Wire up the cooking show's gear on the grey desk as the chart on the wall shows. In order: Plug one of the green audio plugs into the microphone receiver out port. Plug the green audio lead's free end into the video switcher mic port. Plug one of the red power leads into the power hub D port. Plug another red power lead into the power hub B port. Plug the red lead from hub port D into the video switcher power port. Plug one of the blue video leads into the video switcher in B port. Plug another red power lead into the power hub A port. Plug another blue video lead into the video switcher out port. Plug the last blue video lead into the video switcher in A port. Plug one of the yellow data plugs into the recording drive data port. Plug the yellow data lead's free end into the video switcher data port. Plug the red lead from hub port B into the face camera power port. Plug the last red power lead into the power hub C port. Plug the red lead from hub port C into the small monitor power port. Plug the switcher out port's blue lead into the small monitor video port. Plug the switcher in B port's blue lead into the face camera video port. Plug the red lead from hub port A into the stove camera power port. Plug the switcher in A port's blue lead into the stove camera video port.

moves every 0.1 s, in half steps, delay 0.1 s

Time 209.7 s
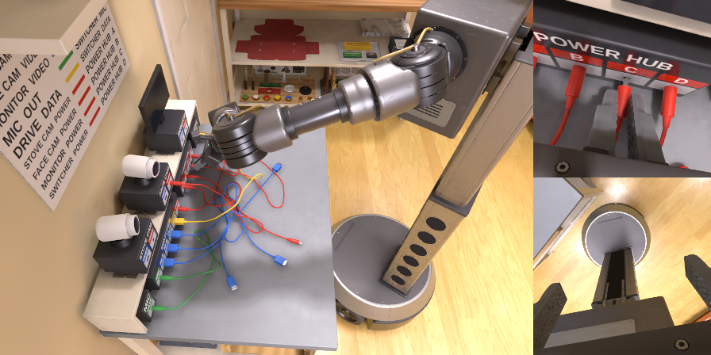C551 R586606509500600500561500579110e626537561 L438725446436577505507500600010e484636387

L482498501
L478498502
L474498502
L472500502
L472500502500498504500
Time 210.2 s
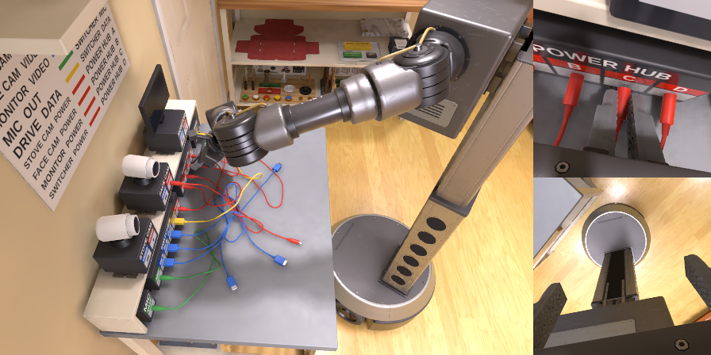C551 R587606509499600500561500579110e626537561 L436725446437578505507500600010e483636388

L482498499
L490498499
L498498498
L502498500
L504498500
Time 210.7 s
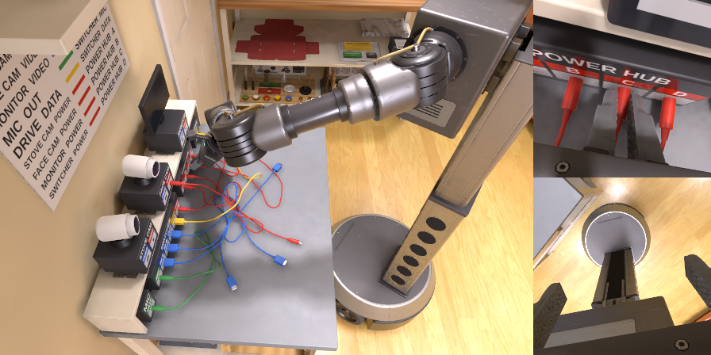C551 R586606509500600500561500579110e626537561 L435725446437577504507500600010e483636388

L506498500
hold
hold
L502498500
hold
hold
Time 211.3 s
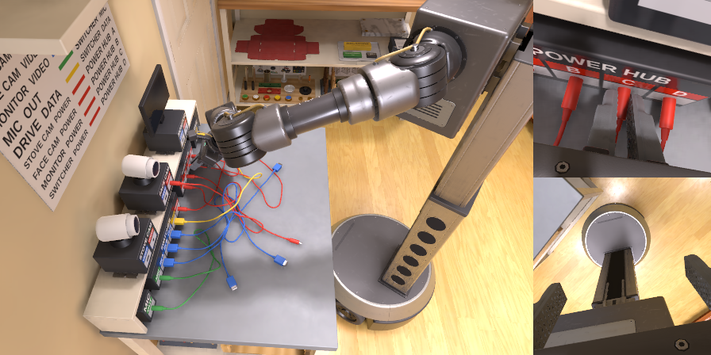C551 R586606509500600500561500579110e626537561 L435725446436577504507500600010e483636387

hold
L500500500
hold
hold
hold
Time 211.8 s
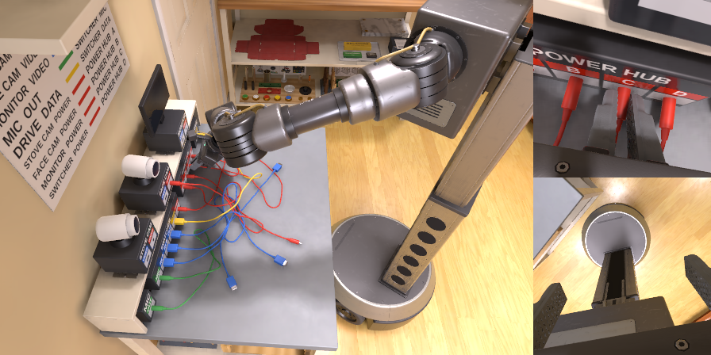C551 R587606509500600500561500579110e626537561 L435725446436577504507500600010e484636388

L500500500500500500510
L500500500500500500508
hold
hold
L504496500
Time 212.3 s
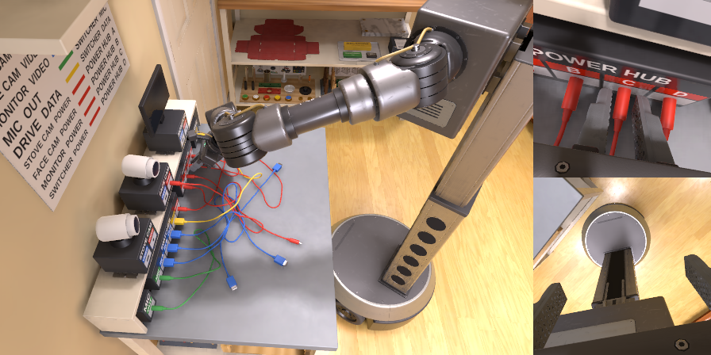C551 R586606509500600500561500579110e626537561 L435725446436577504507500600019e484636388

L518484501
L534470501500502500500
L553462510500512500500
L570460519500526500500
L580464530500538500500
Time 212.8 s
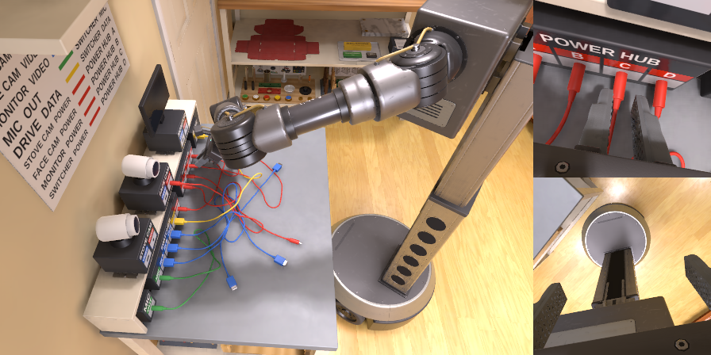C551 R586606509500600500561500579110e626537561 L442719447436577507511500599018e483634385

L585474540500548502500
L586486546500554502500
L586494550500556500500
L584504554500556500500
L578516554502552500500e504510498
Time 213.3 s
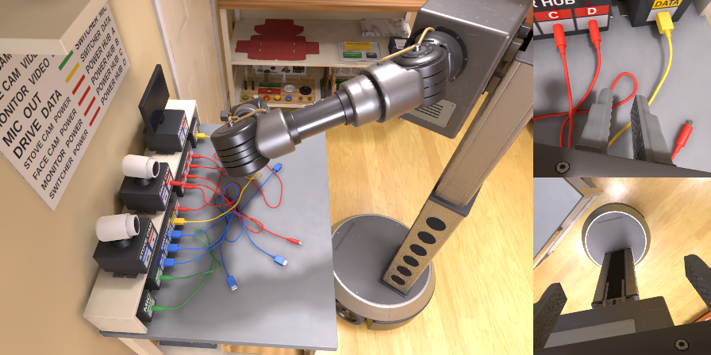C551 R586606509500600500561500579110e626537561 L465713458444576533552500586018e484631376

L566526551502544500500
L549532544502534500500
L530536530502522500500
L511530515502512500500
L504516506
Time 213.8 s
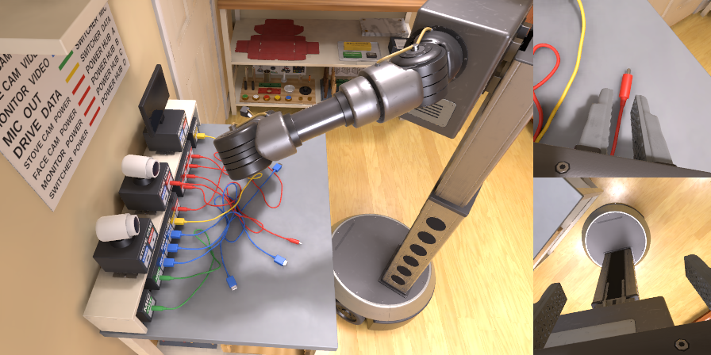C551 R586606509500600500561500579110e626537561 L480719469459576551578500563018e485636379

hold
hold
hold
L493514511500496500500
L485526517
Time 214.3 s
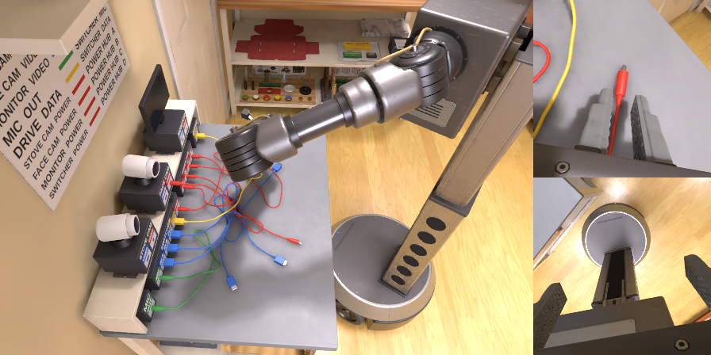C551 R587606509500600500561500579110e626537561 L480722471460575552579500561018e486638379

L485526517498496500500
L489520515
L491514511
L495510508
L494508506
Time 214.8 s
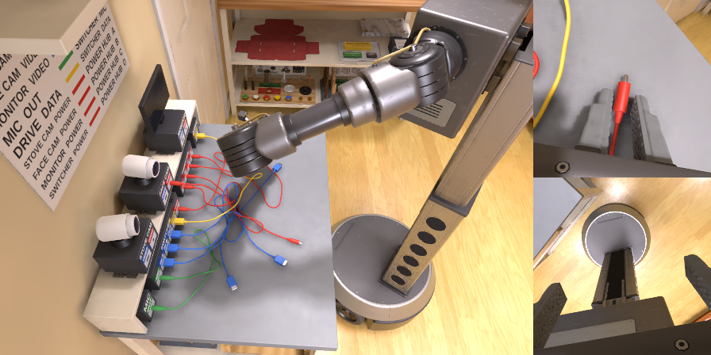C551 R586606509500600500561500579110e626537561 L477728475459576551578500563018e486641385

L496506504
L498504502
hold
L500502500
L500500500500500500481
hold
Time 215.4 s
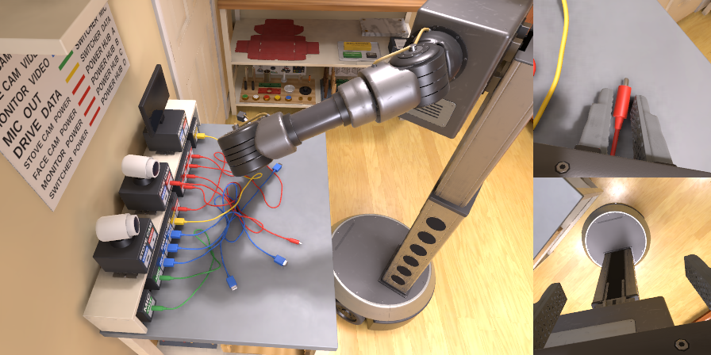C551 R586606509500600500561500579110e626537561 L476730476459576551578500563018e486642386

hold
hold
hold
hold
L500482500
L498458498500498500500
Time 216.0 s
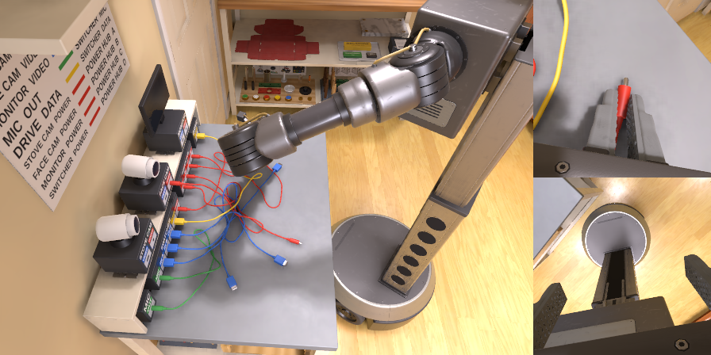C551 R586606509500600500561500579110e626537561 L476730476459576551578500563010e486642386

L491434493500486502500
L485420487500474500500
L477416484500462500500e481456517
L466416478500456500500e481454540
L452420472500450502500e480454558
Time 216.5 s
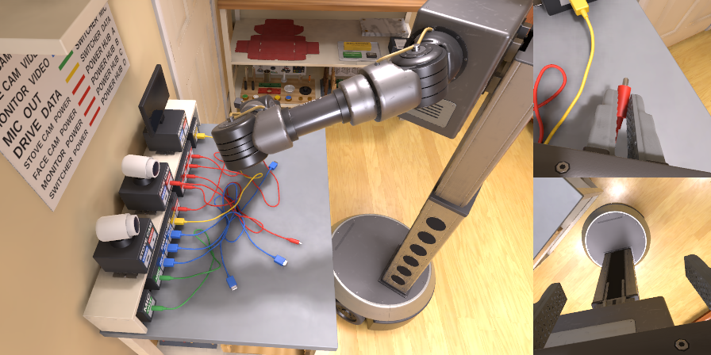C551 R586606509500600500561500579110e626537561 L474714473453575545569500572010e483634385

L439426464500446502500e483446573
L425436462498444502500e484432579
L415452460498446502500e487420569
L413476464498454502500e492432549
L418498474498464502500e499456538
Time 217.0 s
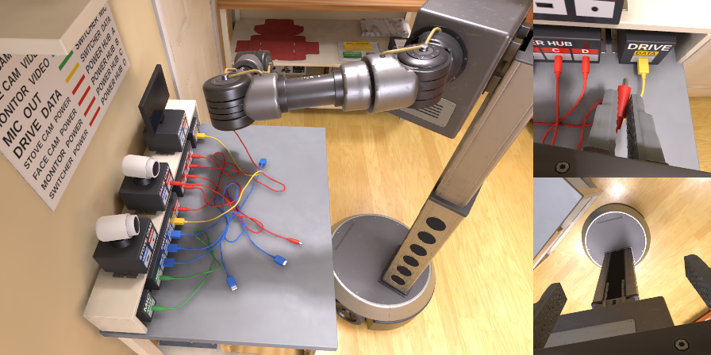C551 R586606509500600500561500579110e626537561 L457694464435574517524499597010e479617400

L435510485498478502500e500480524
L456514495e500498506
L478512498
L494504498
hold
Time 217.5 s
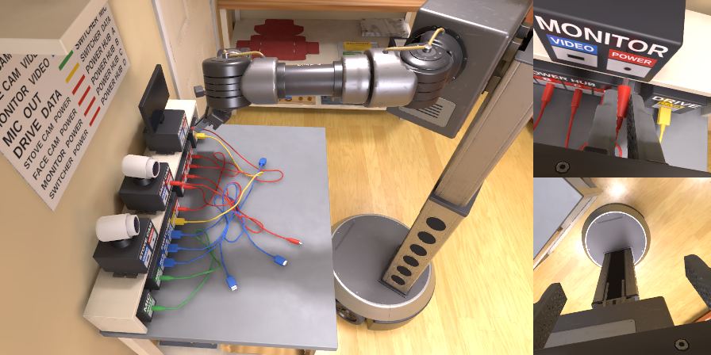C551 R586606509500600500561500579110e626537561 L441696460433574505507501600010e478612405

hold
L496498500
L490500501500500498500
L488500501
L488498501
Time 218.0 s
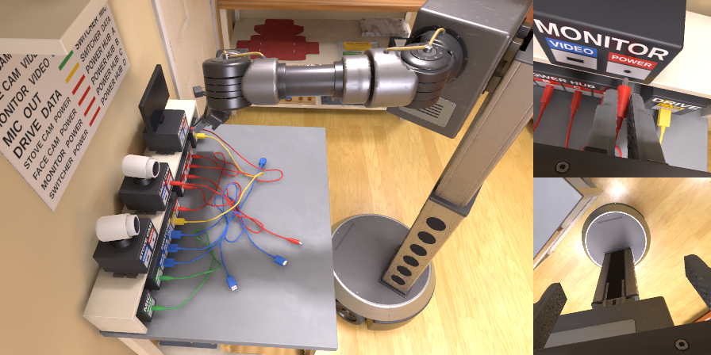C551 R586606509500600500561500579110e626537561 L440696460433574505507500600010e478612404

L486498501
L486500501
L482498501
L478498502
L474500502
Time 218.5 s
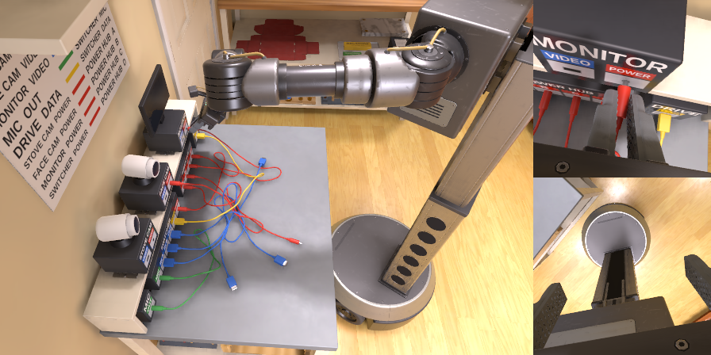C551 R587606509499600500561500579110e626537561 L438696461434575505508501600010e478612404

L470500502
hold
hold
L488500501
L496500500
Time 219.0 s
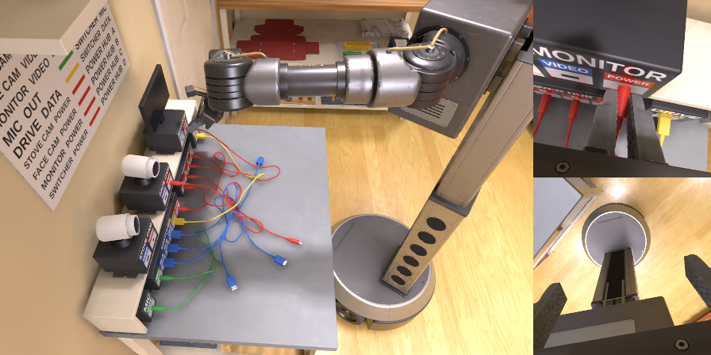C551 R588606509499600500561500579110e626537561 L437696461435576505508501600010e478612403

L500500500
L502498500
L504498500
hold
hold
L502498500
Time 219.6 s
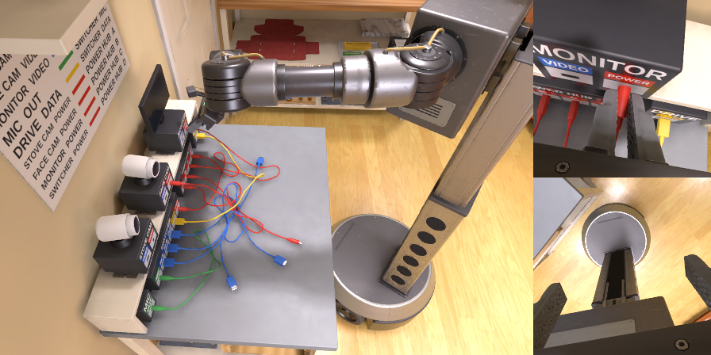C551 R586606509500600500561500579110e626537561 L437696461433574505507500600010e478612404

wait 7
L502500500500500500510
L502500500500500500508
hold
hold
L504496500
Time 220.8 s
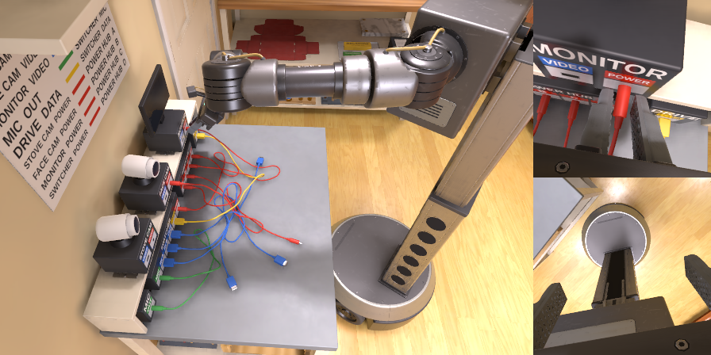C551 R586606509500600500561500579110e626537561 L437696461433574505508500600018e478612403

L516486499
L532478496500502500510
L551478490500516500500
L565484485500532500500
L571498481500548498500
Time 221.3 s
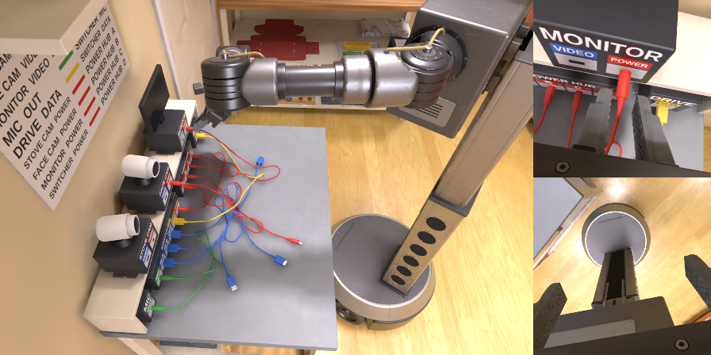C551 R586606510500600500561500579110e626537561 L444693460434574508513500599028e478610401

L571510479500558498500
L569520479500562498500
L565522481500564498500
L559524482502566500500
L555526484502566500500e541516403
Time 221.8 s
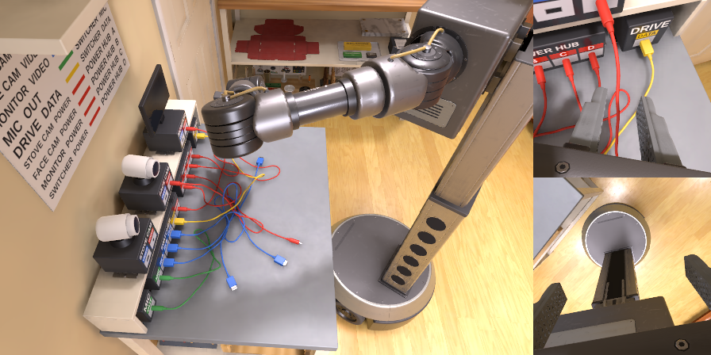C551 R586606509500600500561500579110e626537561 L462695455447576539560501580028e483614370

L553530484502568500500e535508427
L551532486502568500500
L551538484502566500500
L549542484502566500500
L549546484500566500500
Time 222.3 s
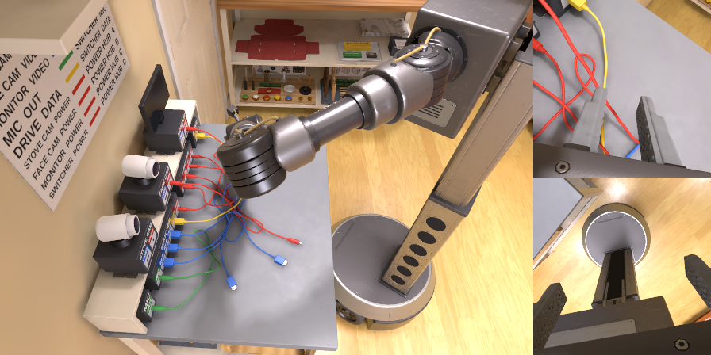C551 R587606509500600500561500579110e626537561 L477704450479575562595500531028e491617353

L547550486500560500500
L541552491500550498500
L534548493500540498500
L520538497500526500500
L510528501500514500500e490506523
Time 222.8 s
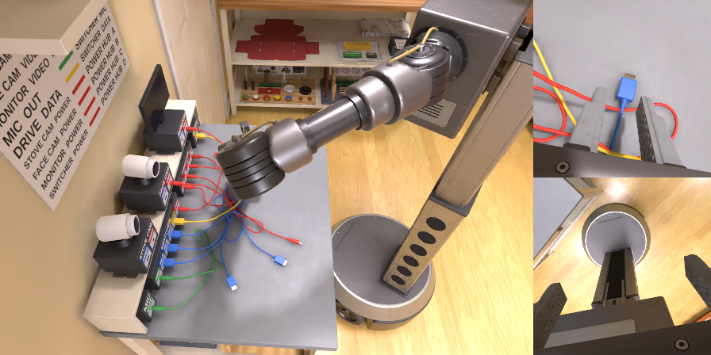C551 R586606509500600500561500579110e626537561 L489717447513575565598500480028e490622357

L506514502
hold
hold
hold
L500504504492500503500
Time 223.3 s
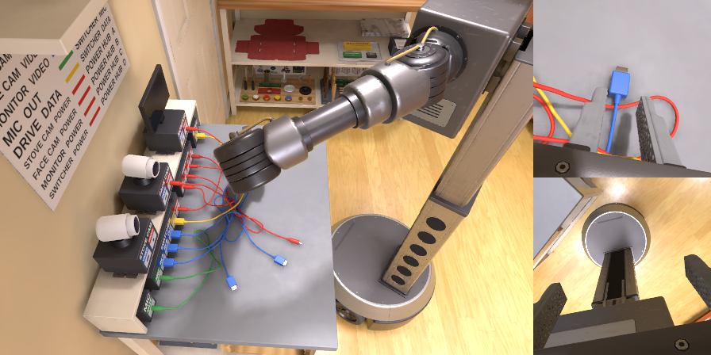C551 R586606509500600500561500579110e626537561 L490721447517575564597500474028e489623360

L501510510484498505500
L501518518482498505500
L503524520482496503500
L503524520488498503500
L503522516
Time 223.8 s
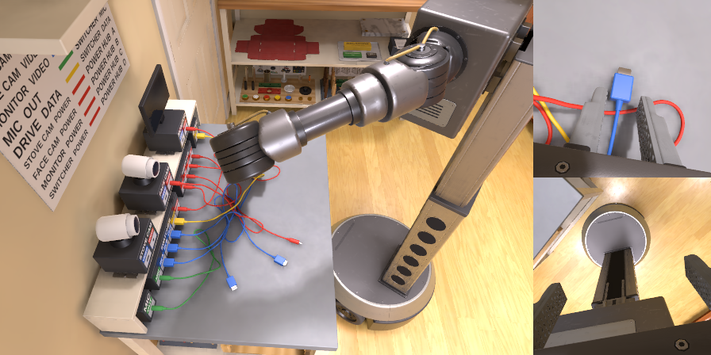C551 R586606509500600500561500579110e626537561 L491724451514583554597500476028e486623367

L505520510498500500500
L505516508
L501510508
L500508506
hold
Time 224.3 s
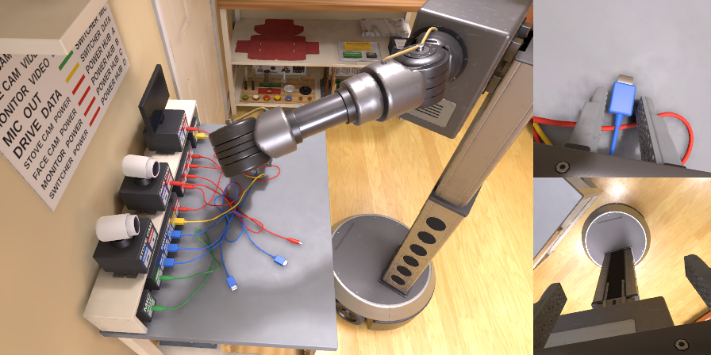C551 R586606509500600500561500579110e626537561 L491729453513584552597500476028e484626372

L502502500
L500500500500500500471
hold
hold
hold
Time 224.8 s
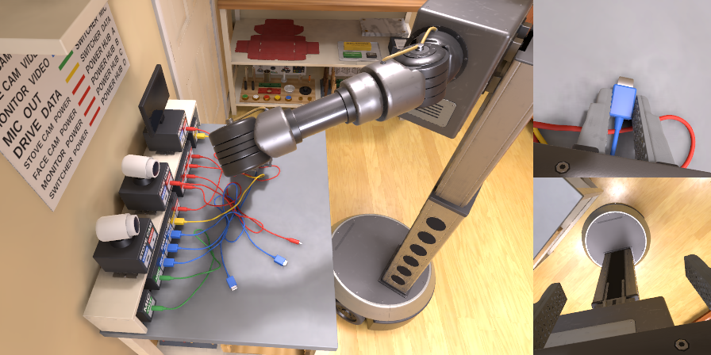C551 R586606509500600500561500579110e626537561 L491730454513584552597500476020e484627373

L502500500
hold
hold
hold
hold
L502496506
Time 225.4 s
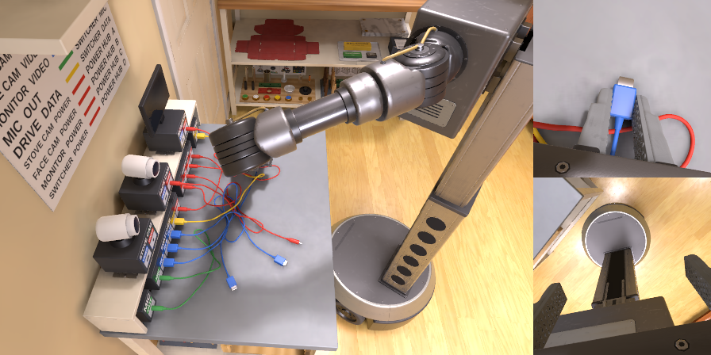C551 R586606509500600500561500579110e626537561 L491730454513584552597500476020e484627373

L503492514
L504482522
L506474524
L503464518
L499456512500496500500
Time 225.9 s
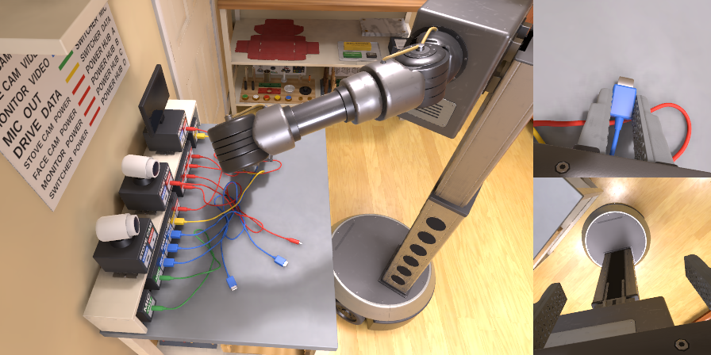C551 R586606509500600500561500579110e626537561 L492727458513584552597500476020e484626375

L492444507502482500500
L482434503504464500500
L470430498506450500500e509470461
L461434493506444500500e509470463
L455442491506440502500
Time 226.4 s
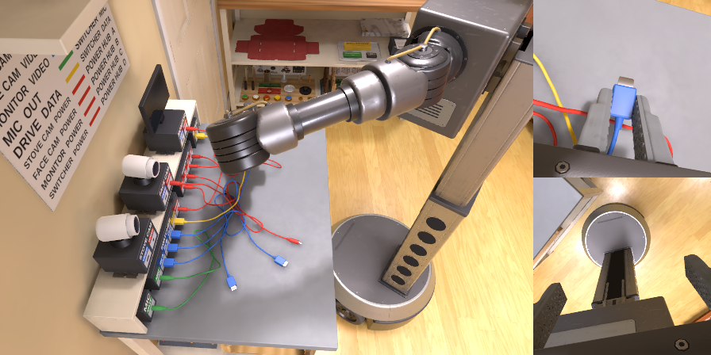C551 R586606509500600500561500579110e626537561 L489713459503583555600500495020e485618368

L449450488506436502500
L445458486506436504500
L443464484504436504500
L441470482504436504500
L439476483504436506500e483480543
